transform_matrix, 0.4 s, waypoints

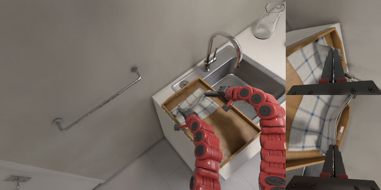R 639 -441 1036, 71 25 -65, 62 21 76, 2. L 662 -270 1028, 77 -14 -63, 61 -15 78, 3. Camera 339 -16 1924, 51 -14 -85, -56 -81 -20
right matrix: -0.325 0.619 0.715 0.639 0.946 0.206 0.252 -0.441 0.009 0.758 -0.653 1.036; gripper: 0.002
left matrix: 0.202 0.611 0.766 0.662 0.979 -0.151 -0.138 -0.270 0.032 0.777 -0.628 1.028; gripper: 0.003

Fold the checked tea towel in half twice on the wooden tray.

right matrix: -0.286 0.557 0.780 0.679 0.958 0.178 0.224 -0.438 -0.014 0.811 -0.584 1.064; gripper: 0.000
left matrix: 0.258 0.550 0.794 0.717 0.966 -0.120 -0.230 -0.270 -0.031 0.827 -0.562 1.044; gripper: 0.000
